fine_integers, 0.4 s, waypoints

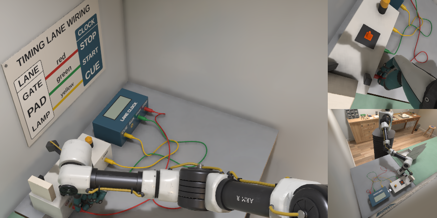R 409 -618 44, 42 28 -86, -72 -48 -50, 5, tips 13 34 124, 24 54 126, 6 55 126, -10 41 60, -22 40 55. Base. Camera 404 92 1052, -24 -69 -68, -95 32 1
40909,-61809,4415,-23410,12585,-3386,514,1268,3439,12443,2368,5360,12623,560,5547,12571,-980,4114,6015,-2177,4037,5450,0,0,0

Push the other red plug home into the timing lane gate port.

41536,-62155,4637,-23407,12598,-3429,0,1758,4230,12242,2268,4843,12381,560,5134,12358,-978,4092,6053,-2083,4037,5512,9,-6,3
